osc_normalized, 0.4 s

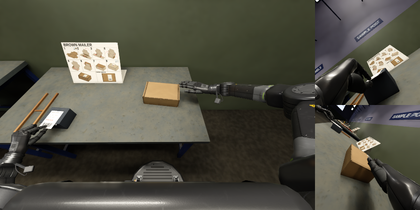R 571 -225 66, 20 39 -90, 41 80 44, 29, tips 56 104 74, 27 143 97, 4 153 102, -18 145 98, -39 121 88. L 318 620 81, 86 -6 -50, -50 4 -87, 0, tips 15 -36 125, 17 -53 126, 6 -44 74, -10 -40 66, -21 -39 60. Base. Head 0 52. Camera 77 1 616, 60 0 -80, 0 -100 0

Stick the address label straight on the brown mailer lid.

[0.000, 0.000, 0.000, 0.000, 0.000, 0.000, 0.38, 0.000, 0.000, 0.000, 0.000, 0.000, 0.000, 0.000, 0.000, 0.000, 0.000, 0.000, 0.000, 0.000, 0.000, 0.000, 0.000, 0.000, 0.000, 0.000, 0.000, 0.000, 1.00, 0.007, -0.067, -0.024, 0.010, 0.062, -0.024, 0.000, 0.000, -0.031, 0.000, 0.000, -0.027, 0.004, -0.003, -0.024, 0.000, 0.000, 0.000, 0.000, 0.000]
